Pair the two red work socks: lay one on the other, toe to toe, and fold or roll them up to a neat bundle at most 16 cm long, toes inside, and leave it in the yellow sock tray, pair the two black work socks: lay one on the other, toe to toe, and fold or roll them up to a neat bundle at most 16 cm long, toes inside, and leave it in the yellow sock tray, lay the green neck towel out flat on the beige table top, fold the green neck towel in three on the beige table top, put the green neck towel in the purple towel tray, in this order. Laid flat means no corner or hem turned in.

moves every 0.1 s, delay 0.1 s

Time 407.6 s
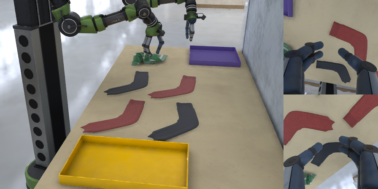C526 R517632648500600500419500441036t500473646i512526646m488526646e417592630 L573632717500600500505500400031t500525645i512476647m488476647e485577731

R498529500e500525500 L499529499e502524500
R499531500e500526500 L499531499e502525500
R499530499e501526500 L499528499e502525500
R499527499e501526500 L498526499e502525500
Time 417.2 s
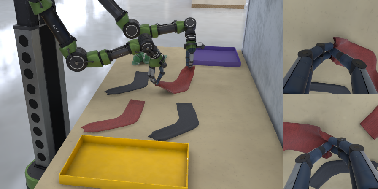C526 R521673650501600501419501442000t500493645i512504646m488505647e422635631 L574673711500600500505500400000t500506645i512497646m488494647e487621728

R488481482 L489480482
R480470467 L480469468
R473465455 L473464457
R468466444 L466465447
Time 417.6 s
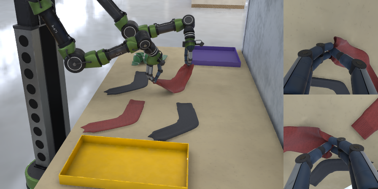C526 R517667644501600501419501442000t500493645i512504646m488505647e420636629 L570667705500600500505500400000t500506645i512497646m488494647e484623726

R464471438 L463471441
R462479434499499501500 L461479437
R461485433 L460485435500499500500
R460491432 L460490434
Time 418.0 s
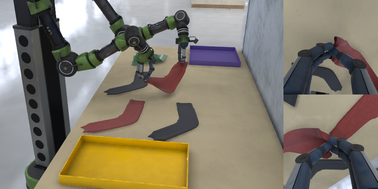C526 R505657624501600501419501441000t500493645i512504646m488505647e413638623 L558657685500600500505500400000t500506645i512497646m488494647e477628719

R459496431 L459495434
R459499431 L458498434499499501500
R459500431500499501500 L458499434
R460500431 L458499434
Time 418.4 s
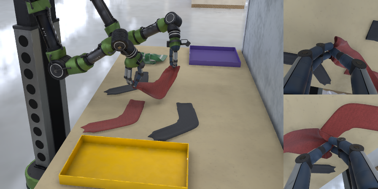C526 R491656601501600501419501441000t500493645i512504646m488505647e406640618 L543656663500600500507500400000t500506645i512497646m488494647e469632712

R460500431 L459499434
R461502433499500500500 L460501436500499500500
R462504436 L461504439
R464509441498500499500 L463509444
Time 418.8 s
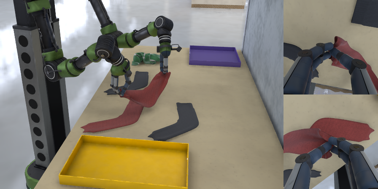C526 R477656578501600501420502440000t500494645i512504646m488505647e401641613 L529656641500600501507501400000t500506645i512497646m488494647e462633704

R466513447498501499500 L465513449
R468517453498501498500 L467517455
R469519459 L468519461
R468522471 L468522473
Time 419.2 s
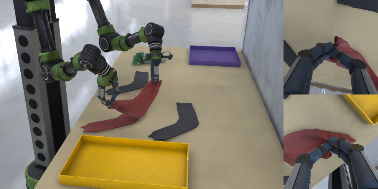C526 R465661560503600500419502441000t500494645i512504646m488505647e398641609 L517660624500600501508501400000t500506645i512497646m488494647e458633698

R467524485 L468524486
R467528502 L468528502
R468530515500499502500 L468531514499499500500
R471533521500498503500 L470534521
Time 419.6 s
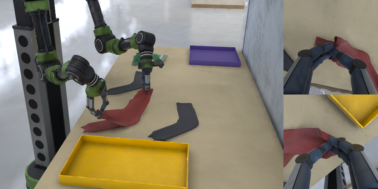C526 R454670555504600499419503441000t500494645i512504646m488505647e393642612 L506669619500600501508501400000t500506645i512497646m488494647e451635699

R474535521500498503500 L473536521
R480536517 L479536517
R484534513501499501500 L484534513
R489529508 L489528509
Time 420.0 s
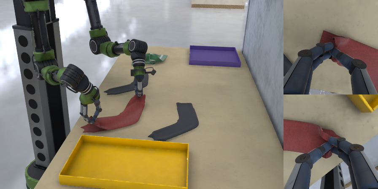C526 R446682562501600500420501439000t500494645i512504646m488505647e386643621 L498681626500600500509500400000t500506645i512497646m488494647e442640708

R492521505t500523487i500484491m500480490 L492522507t500478488i500516491m500519490
R495513503t500512492i500493495m500490494 L496513505t500488493i500507495m500509494
R496506501t500492499i500512500m500510499 L498506505t500509499i500488499m500490498
R496502499t500479500i500523500m500517499 L499502505t500519500i500477500m500483499
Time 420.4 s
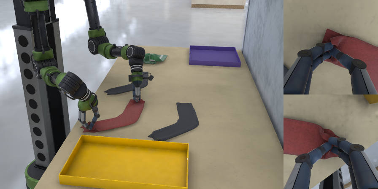C526 R443689563500600501421501439000t500493645i512504646m488506647e384644625 L495689628500600500508500400000t500506644i512496646m488493647e439641712

R496500498t500475501i500522501m500525500 L499500505t500526502m500479501
R496498498t500480501i500520500 L499499505t500521502i500480501m500481501
R497496499t500495500i500503500m500504500 L499496504500501500500t500504501i500496501m500496501
R497490500500502499500t500493500i500506500m500505500 L498490504499503500500t500505500i500493500m500493500
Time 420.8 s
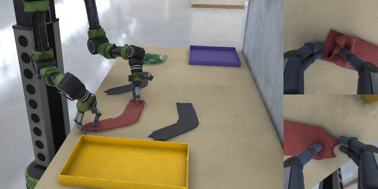C526 R442689562500600501421501439041t500470645i512527646m488528647e384644625 L495689630500600500509500400040t500530645i512473646m488473647e439641713

R498484501501504498500i500506500m500505500 L498484502498505499500i500495500m500495500
R498479501501506498500t500495500 L497479501497506499500t500505500
R498478502502506498500 L497478501497506500500
R499484502501505499500 L498484501
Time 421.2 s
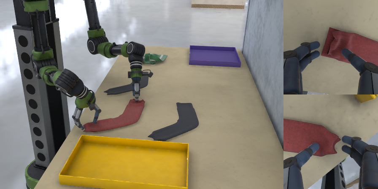C526 R442684562502600501418503443050t500465645i512533646m488532647e383644625 L495684630501600498503498400047t500533645i512468647m488468647e438642713

hold
hold
hold
R499499501
hold
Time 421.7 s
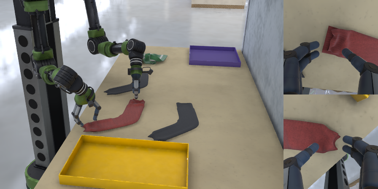C526 R442681563503600502416504446051t500465645i512534646m488533647e383644625 L495681630500600497501497400049t500533646i512468647m488468647e439642713

L500500501
R500499502 L501500502
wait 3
R499507502 L499507501
R498515502 L500515501500501500500
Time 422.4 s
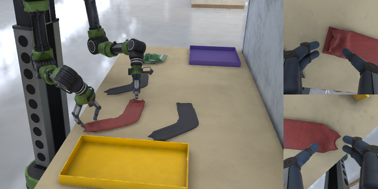C526 R442681563503600502416504446051t500465645i512534646m488533647e383644625 L495681630500600497501497400049t500533646i512468647m488468647e439642713

R497522503 L500523502
R497524502500501500500 L500524502
R498520502 L500520501
R500514502t500504500i500496500m500496500 L500514500t500496500i500504500m500504500
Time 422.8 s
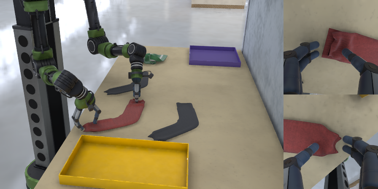C526 R441688563503600502416504446051t500465645i512534646m488533647e382644627 L495687630499600497500497400049t500533646i512468647m488468647e438642714

R501506502i500495500m500495500 L499507499t500495500i500505500m500505500
R502504503t500504500 L499503498t500495500m500505500
R503504503t500504500i500496500 L499503497t500495500i500505500m500505500
R504504504t500504500i500496500m500495500 L500503496t500495500i500505500m500505500
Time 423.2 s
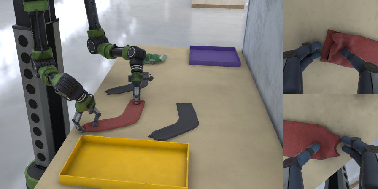C526 R441690564503600502416504446046t500468645i512530646m488531646e382643627 L495690630500600496500496400041t500530645i512471647m488471647e438642714

R504504504t500504500i500496500 L499503496t500495500i500505500m500505500
R504504504t500504500i500496500 L499503496t500496500i500505500m500505500
R504504504t500503501i500496501m500496501 L499503497t500496500i500505500m500505500
R504504504t500503501i500496500m500496500 L500503497t500496501i500505500m500505500
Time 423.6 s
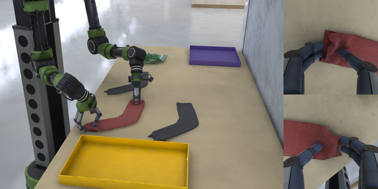C526 R443690564503600502416504446038t500473645i512527646m488529646e382644627 L495690628500600496500496400030t500524645i512477647m488477647e439641713

R504504504t500503501i500496500m500496500 L500503496t500497501i500505500m500505500
R504504504t500503501i500495500m500495500 L499503496t500497501i500505500m500505500
R504504504t500503501 L499503496t500496501i500505500m500505500
R504504504t500503501i500496500m500496500 L499503497t500497501i500505500m500505500
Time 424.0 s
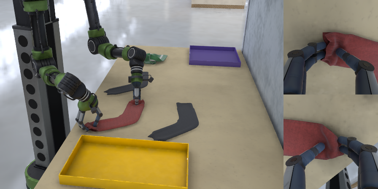C526 R444690565503600502416504446028t500479644i512523646m488525646e382644627 L495690627500600496500496400019t500519645i512482647m488482647e440641712

R504504504t500503501i500495500m500496500 L499504496t500497501i500505500m500505500
R504504504t500502501m500496500 L499504496t500496501i500505500m500505500
R504504504t500502501i500496500m500496500 L499504496t500496501i500505500m500505500
R504504504t500502501i500496500m500496500 L499504497t500497501i500505500m500506500
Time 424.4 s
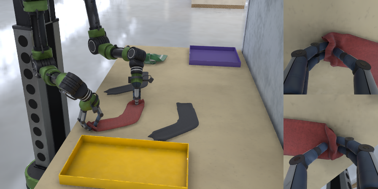C526 R446690566503600502416504446017t500486644i512518646m488521646e382644627 L495690625500600496500496400008t500512645i512487647m488487647e440641711

Ri500496500m500496500 L499504498t500497501i500506500m500506500
R502504503t500501502i500496501m500496501 L499504499t500497500i500506499m500507499
Rt500501502i500496500m500496500 Lt500502501i500507499m500508499
Rt500501502i500496500m500496500 Li500508499m500504499
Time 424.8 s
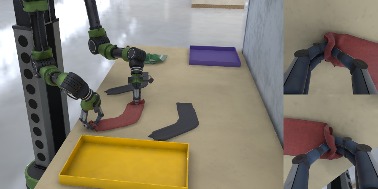C526 R447690567503600502416504446008t500491644i512514646m488517646e382644627 L495690624500600496500496400001t500508645i512490648m488490648e441641710

R500504501t500502502i500495500m500495500 Lt500496498i500506497m500507497
Rt500497501i500495500m500495500 Lt500486494i500512494m500513494
Ri500494500m500495500 Lt500478489i500518490m500519490
Ri500493499m500494500 Lt500477488i500519490m500521489
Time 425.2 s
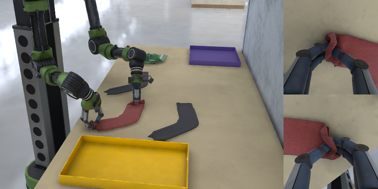C526 R447690567503600502416504446003t500493645i512512647m488514647e382644627 L495690624500600496500496400000t500509645i512492647m488492648e441641710

Ri500493499m500494499
Rt500498501i500493499m500494499
Rt500498501i500493499m500493499
Ri500498499
Rm500493499
Rt500499501m500493499
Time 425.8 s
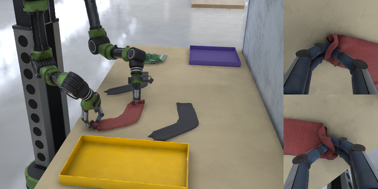C526 R447690567503600502416504447002t500489645i512508648m488508648e382644627 L495690623500600496500496400000t500507644i512493647m488492647e441641710

Rm500493499
Rt500503499i500494498m500495498
Rt500512495i500487495m500488494
Rt500520490i500481491m500482490
Rt500521489i500480490m500480490
R500503502t500521489m500480490 L499503501
R502498502 L499497499
R504490503 L499489496
R507479504 L498479493
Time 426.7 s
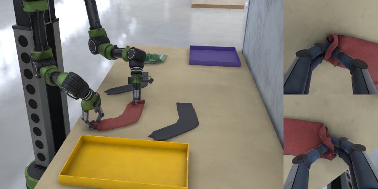C526 R447690567503600502416504446000t500490644i512507647m488506647e382644627 L495690623500600497500497400000t500507644i512493647m488492647e441641710

R509470505 L498470490
R508469505 L497469491
R507474505 L497474493
R504484504 L498484496
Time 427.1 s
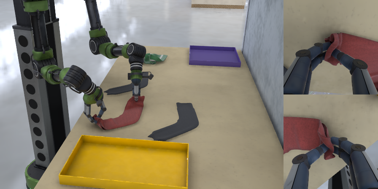C526 R450682568503600502416504446000t500490644i512507647m488506647e383644626 L495682620500600497500497400000t500507644i512493647m488492647e442640707

R502492502 L499492499
hold
hold
hold
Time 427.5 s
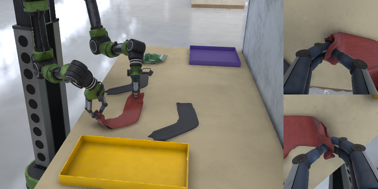C526 R451678569503600502416504446000t500490644i512507647m488506647e384644625 L494678619500600497500497400000t500507644i512493647m488492647e443639706

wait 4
R508496505499503501500 L499501499500501499500
R519492510497506504500 L499502498501501499500
R533490516494510509500 L498503498502501499500
R543491520492513513500 L498503499502501500500
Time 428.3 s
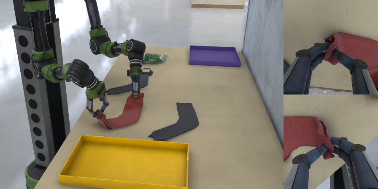C526 R454677570501600501414502449000t500490644i512507647m488506647e384644624 L494678619500600497499497400000t500507644i512493647m488492647e443639706

R547499522491514517500 L499503500
R546507522491513518500 L500503501
R538516519492510516500 L500502502
R528521515493507513500 L499502503
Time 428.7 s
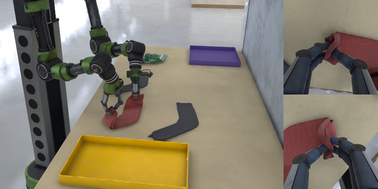C526 R468677576482598494409481463000t500490644i512507647m488506647e393643619 L494680618500600499498499400000t500507644i512493647m488492647e443639705

R517522510496504509500 L499501503
R510519506497503505500
R504512503
hold
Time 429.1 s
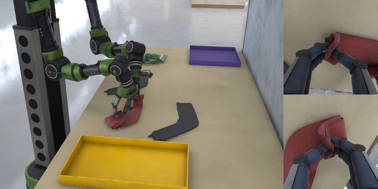C526 R476684579468594490410467471000t500490644i512507647m488506647e401641617 L494680619500600499498499400000t500507644i512493647m488492647e443639705

R499501501500500500500
hold
hold
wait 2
Rt500516492i500486493m500486493
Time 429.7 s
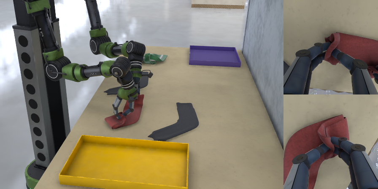C526 R476685580468594490410466471000t500490644i512507647m488506647e402641617 L494680619500600499498499400000t500507644i512493647m488492647e443639705

Rt500501497i500502497m500502497
Rt500487501i500516500m500516500
Rt500483502i500519500m500518500
Rt500481503i500519501m500520501
Rt500491501i500509500m500511500
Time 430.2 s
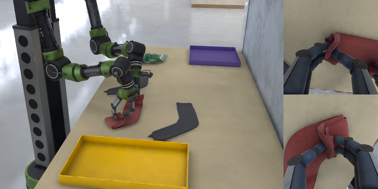C526 R476685580468594490410466471025t500478645i512521647m488519647e401641617 L494680619500600499498499400000t500507644i512493647m488492647e443639705

Rt500497500m500504500
hold
R501499501502500495500t500501500
R503499502504500489500
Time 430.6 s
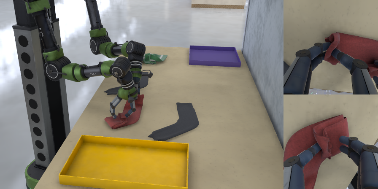C526 R476685580468594490410466471037t500472646i512526646m488526647e401641617 L494680619500600499498499400000t500507644i512493647m488492647e443639705

R508499504507500480500
R513498507509500472500
R518494510510500471500
R522490511509500474500
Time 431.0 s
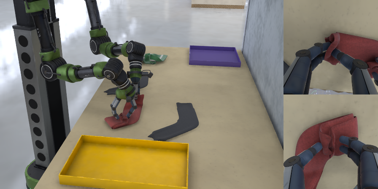C526 R480685581491600497405491469036t500473646i512526646m488526647e396642619 L494680619500600499498499400000t500507644i512493647m488492647e443639705

R517482508506499483500 L499499499501500500500
R507476504502497493500t500498500i500501500m500501500 L499498497
R487473495499492501500t500493500i500507500m500507500 L498494491503501500500
R468474487497486505500 L497490484504501500500
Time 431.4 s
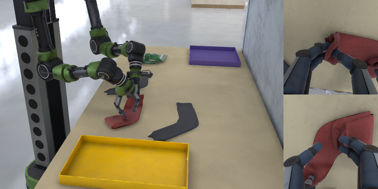C526 R486679583509600503406510468037t500472646i512527646m488526647e391643621 L494680618500600500498500400000t500507644i512493647m488492647e443639704

R451479479497483507500 L495489476507501500500
R441485475497482506500 L495492471510501500500
R437491473498486505500 L494497466513502499500
R436495473 L494503464516502499500
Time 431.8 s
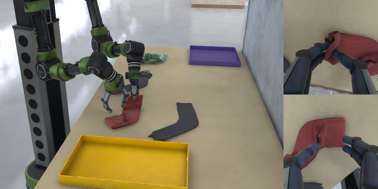C526 R470673577503600500413503450050t500466646i512533646m488533647e390643620 L492677610500600509497509400000t500507644i512493647m488492647e446636696

R441497475500496503500 L494510466517502499500
R448499479 L495516472516502500500
R460500484 L496518480512501500500
R471501489 L497517487508501500500t500480489m500520490
